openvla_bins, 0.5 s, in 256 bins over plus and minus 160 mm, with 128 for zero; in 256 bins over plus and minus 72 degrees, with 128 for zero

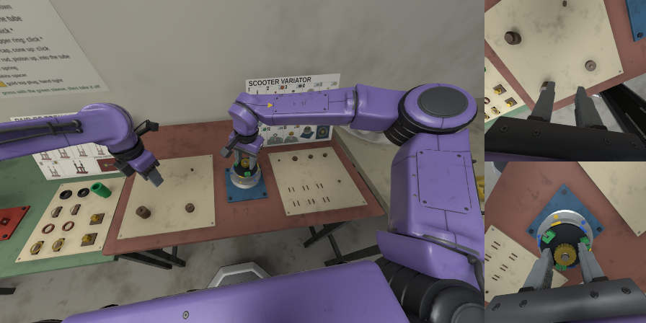R 12 1 583, 0 60 80, -88 -38 29, 42. L -269 50 501, 0 61 80, 87 40 -30, 34. Base. Head -9 53. Camera 605, 0 -61 -79

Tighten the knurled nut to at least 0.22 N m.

128 128 128 128 125 124 0 128 128 128 128 128 128 93 128 128 128 128 128
